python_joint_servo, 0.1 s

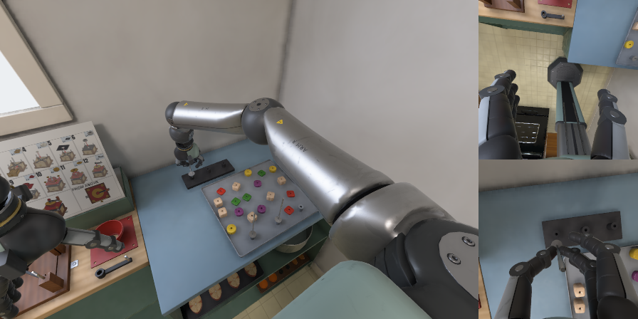R joints 90 14 -111 48 -61 -3 -138, 775 -196 141, 36 -9 -93, -10 -99 6, 0, tips 0 -10 145, 23 25 147, 0 8 146, -23 25 147. L joints 138 34 -112 130 -69 34 -85, 389 134 365, 0 0 -100, 0 -100 0, 126, tips 0 76 145, 23 -74 147, 0 -74 147, -23 -74 147. Torso joints 845. Base. Head -32 42. Camera 128 -44 729, 63 -39 -67, -53 -85 0
right.servo_j([1.573, 0.241, -1.931, 0.836, -1.061, -0.060, -2.407])
right.gripper.move(0.000)
right.move_thumb(0.000, -0.010, 0.145)
right.move_index(0.023, 0.025, 0.147)
right.move_middle(0.000, 0.008, 0.146)
right.move_ring(-0.023, 0.025, 0.147)
left.servo_j([2.410, 0.593, -1.950, 2.275, -1.209, 0.593, -1.481])
left.gripper.move(0.126)
left.move_thumb(0.000, 0.076, 0.145)
left.move_index(0.023, -0.074, 0.147)
left.move_middle(0.000, -0.074, 0.147)
left.move_ring(-0.023, -0.074, 0.147)
torso.move(0.845)
base.move(0.000, 0.000, 0.000)
head.move(-0.554, 0.728)

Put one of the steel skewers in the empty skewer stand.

right.servo_j([1.574, 0.237, -1.932, 0.827, -1.061, -0.056, -2.411])
right.move_thumb(0.000, -0.004, 0.142)
right.move_middle(0.000, -0.001, 0.142)
